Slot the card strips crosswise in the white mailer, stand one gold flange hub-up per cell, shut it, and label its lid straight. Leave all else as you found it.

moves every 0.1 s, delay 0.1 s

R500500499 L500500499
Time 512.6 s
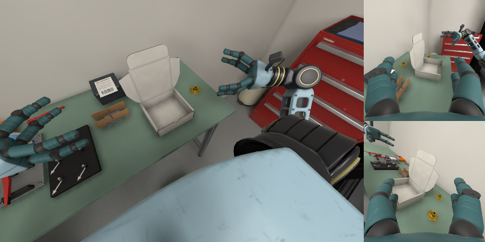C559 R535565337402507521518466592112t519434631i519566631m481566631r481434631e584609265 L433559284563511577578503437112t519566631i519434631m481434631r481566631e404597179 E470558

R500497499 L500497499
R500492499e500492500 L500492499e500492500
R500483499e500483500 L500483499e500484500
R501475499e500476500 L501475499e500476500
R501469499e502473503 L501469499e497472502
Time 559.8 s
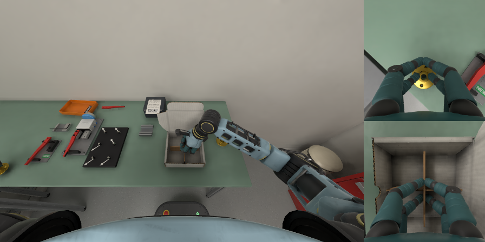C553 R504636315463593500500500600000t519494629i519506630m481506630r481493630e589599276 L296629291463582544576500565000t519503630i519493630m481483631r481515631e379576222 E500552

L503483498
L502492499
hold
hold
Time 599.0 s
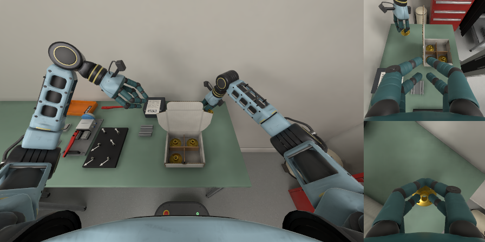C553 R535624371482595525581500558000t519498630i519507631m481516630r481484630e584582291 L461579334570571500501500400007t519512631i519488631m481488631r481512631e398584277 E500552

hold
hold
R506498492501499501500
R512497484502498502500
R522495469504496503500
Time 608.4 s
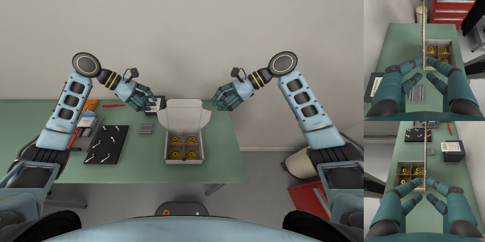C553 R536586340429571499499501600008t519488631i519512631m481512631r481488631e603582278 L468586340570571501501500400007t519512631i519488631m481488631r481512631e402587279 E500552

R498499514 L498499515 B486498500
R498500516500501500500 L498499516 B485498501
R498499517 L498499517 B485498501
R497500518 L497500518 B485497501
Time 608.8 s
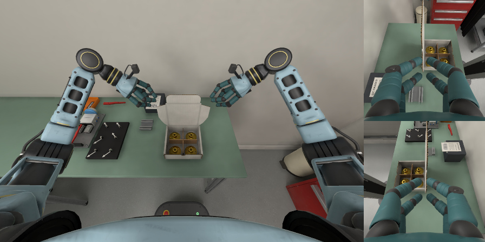C553 R535586347429570499499501600008t519488631i519512631m481512631r481488631e599580283 L467586347571571500501500400007t519512631i519488631m481488631r481512631e405585284 E500552

R497499518 L498500518 B484497501
R498500518 L498499518 B484498500
R498499516 L498499517 B485498500
R498499516 L498499516501500500500 B486498501
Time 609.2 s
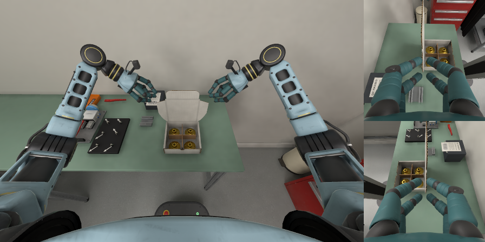C553 R534586353429570499499501600008t519488631i519512631m481512631r481488631e595578287 L466586352571571500501500400007t519512631i519488631m481488631r481512631e408582287 E500552

R498500516 L498500516 B486498501
R498500515 L498500515 B487498500
R498499512 L498499513500500500500 B489498500
R499499511 L499499511 B490498501
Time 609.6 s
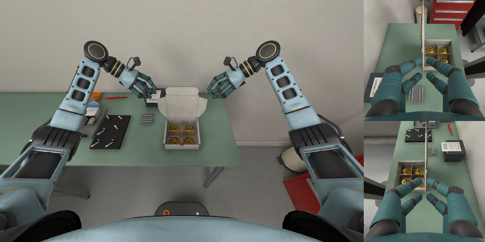C553 R533586358429570499499501600008t519488631i519512631m481512631r481488631e592576290 L466586358571571500500500400007t519512631i519488631m481488631r481512631e411579290 E500552

R499499510 L499499510 B491499501
R499499507 L499499508 B493499500
R498499504 L499499505 B496499500
R499500503 L500500503 B498499500
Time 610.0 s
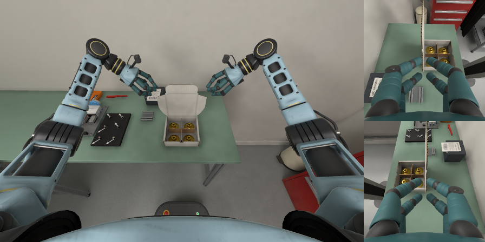C553 R533586362429570499499501600008t519488631i519512631m481512631r481488631e589574292 L465586362571571500500500400007t519512631i519488631m481488631r481512631e413577292 E500552

hold
hold
R500499498
hold
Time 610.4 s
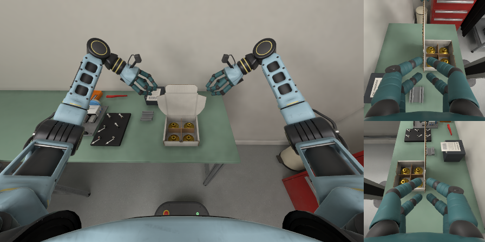C553 R533587362429571499500501600008t519488631i519512631m481512631r481488631e589574292 L465586362571571500501500400007t519512631i519488631m481488631r481512631e413577292 E500552

hold
hold
R496503499 L504503499
R492508499 L508508499
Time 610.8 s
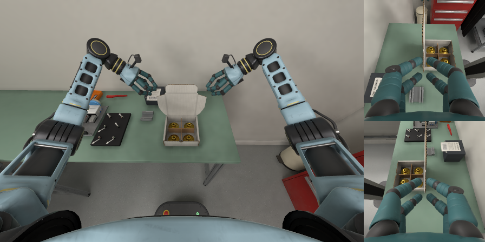C553 R533587362429571499500501600008t519488631i519512631m481512631r481488631e589574292 L466587362571571500501500400007t519512631i519488631m481488631r481512631e413577292 E500552

R485515500499500500500 L515515500499500500500
R479520500499501500500 L520520501
R476522500499506500500 L524523500498495500500
R477522498499513499500 L523522498499488500500
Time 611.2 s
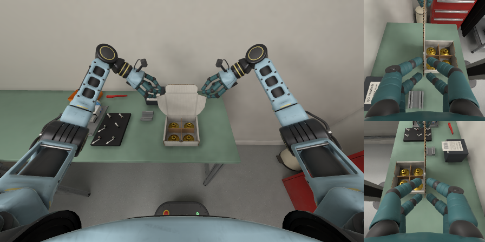C553 R526593362429571500502502600008t519488631i519512631m481512631r481488631e586577292 L472593363571571500502498400007t519512631i519488631m481488631r481512631e416580292 E500552

R482516495500523499500 L517516494499477501500
R489508491500532499500 L510508491500468501500
R494502489500538499500 L506502489500462501500
R495499489500540500500 L505499489501460500500
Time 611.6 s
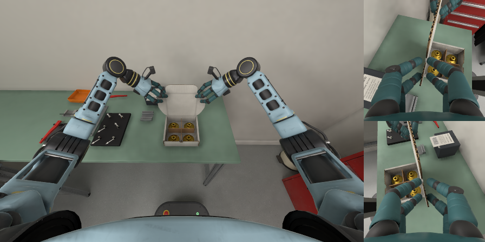C553 R522597361435572523535502594008t519487631i519512631m481513632r481488631e592585285 L477597361565572523535498406008t519512631i519488631m481486631r481512631e412588284 E500552

R495499490500540500500t500501500 L505499491500460500500
R494499492500540499500 L506499492499460501500m500504499
R493499493498541498500m500494498 L507499493498460502500t500499500m500507498
R492499493497541497500m500491497 L508499493497459503500m500509498
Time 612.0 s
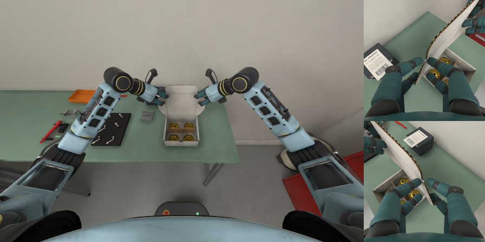C553 R520597359454573550575501566008t518487631i519512631m481519633r481488631e594588281 L478597359546573550575499434008t518513631i519488631m481481633r481512631e410593280 E500552

R492499494495541497500m500489496 L509499494495459503500m500511497
R492498496495540497500m500488496 L508498496495460503500m500513496
R493498497495533497500t501502500m500486495 L507498497495467503500t501499500m500513495
R495498497496524498500i500498499m500486495 L505499497496476502500m500514495
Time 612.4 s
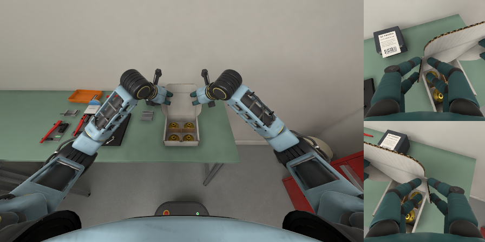C553 R519597358482577561597501526011t518487631i519514632m481516632r481488631e585589286 L480597358518577561597499474011t518513631i519486632m481484633r481512631e419594284 E500552

R497499497498514499500t501502499i500497499m500487495 L503499497498486502500t501498500i500503499
R498499498499507499500t501502499m500489495 Lt501498500m500512496
Ri500497499 L501499498i500503498m500510496
Rm500491496
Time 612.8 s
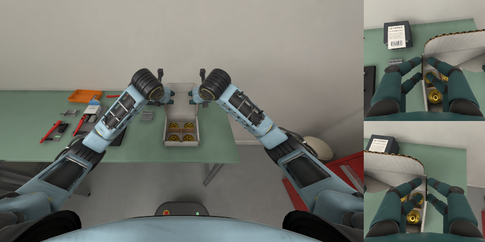C553 R518597358491578561599501514008t519488631i519513631m481511630r481488631e581589288 L480597358509578561599500486009t519513632i519487631m481490631r481512631e422594286 E500552

Lt501498499i500503498
Ri500497499m500493497
Rt500500499i500498499m500495498r500499500 Lm500505497r500501500
R500499499500497500500t500487500i500511499m500508499r500487500 L500499499500503499500t500512499i500489499m500492498r500513500
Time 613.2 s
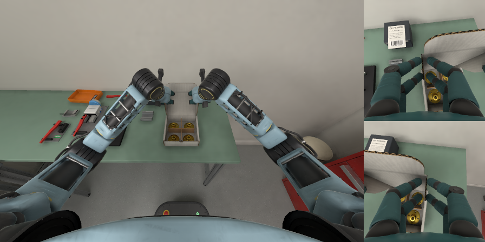C553 R518597358491578561599500514008t519488631i519513631m481510630r481488631e581589288 L480597358509579561599500486008t519512631i519487631m481491630r481512631e423594286 E500552

R501499499501492501500t500485500i500513499m500511499e510498497 L499499500501508499500t500515499i500487499m500489498
R503500500503483501500i500513499m500512499r500490500 L497500500502517498500t500515500i500487500m500487499
R506501501504474502500t500496500i500506500m500509499 L495501501504526498500t500505500i500494501m500491499
R508501502505467503500m500506499 L492501502506533496500m500494500e467499484
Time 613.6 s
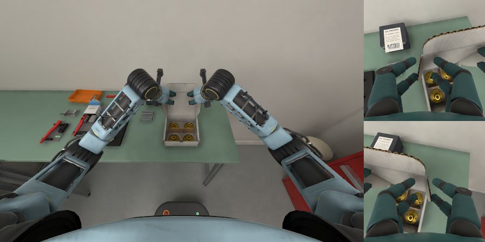C553 R518597358480577561595501531035t519474631i519525630m481523629r481476631e586589286 L480597358521577560595499468035t519527631i519475630m481477629r481524631e418594283 E500552

R509501502506463504500i500500501m500503501 L490501502507537496500t499498501i500500501
R512501501506461506500t500503499i500495499m500496500r500506498 L487501501506538495500i500501500m500499501
R517500500506461507500t500507498i500488497m500488498r500512496 L483500500506538493500m500501502
R521499500506462507500t500501500i500497500m500500501r500502500 L480499500505539493500
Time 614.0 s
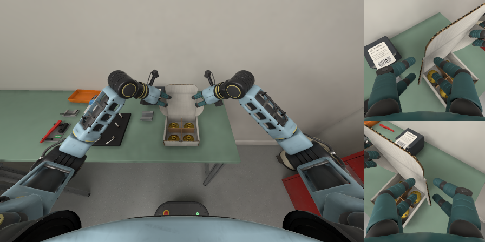C553 R522598359450571549571502570027t519477630i519521630m481522629r481480630e597588279 L477598359550571549572498430033t518525631i519475631m481474630r481525631e407593278 E500552

R523499501505462507500t500498501i500503501m500503502r500495501 L478499501504539493500
R523499503503461505500 L477499503503539495500
R524500505501460504500 L476500505501539496500
R523504508500463502500 L476504508500537498500
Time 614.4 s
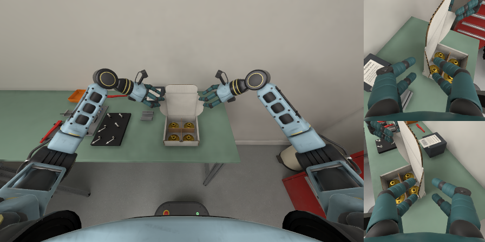C553 R529598359428566523532502595031t519476631i519523631m481524631r481476631e598586280 L469598359572566522532498405033t518525632i519475631m481475631r481525631e405589280 E500552

R522511510500468500500 L478512510500533500500
R516515509500475499500i500501500 L483515510500525501500
R510515507500483498500 L490514507500516502500
R505510503500491498500 L495510503500508502500
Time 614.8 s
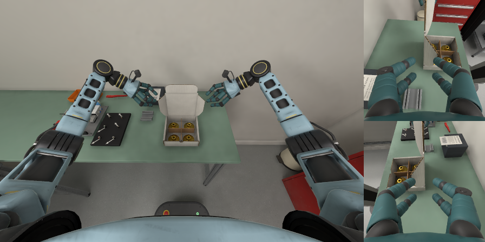C553 R536603362424565497498503600033t519476631i519524631m481525631r481476631e591580288 L463603362575566496498497400033t518525632i519475631m481475631r481525631e412582288 E500552

R502505500 L498505500501503502500
hold
hold
hold
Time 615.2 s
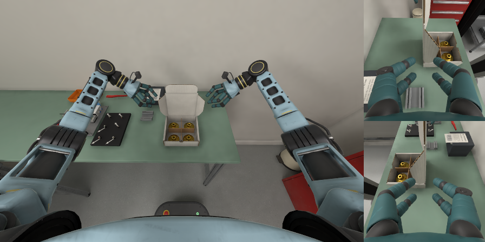C553 R536604363425566496497503600033t519476631i519524631m481525631r481476631e589580290 L462604363574567496496498400033t518525632i519475631m481475631r481525631e413581290 E500552

R500500499500500499500
R497500499500499499500 L503500499500501500500
R493500498501498499500 L507500498500502501500
R487500497501496500500 L513499496501504501500
R483499495501495500500 L517499494501505500500
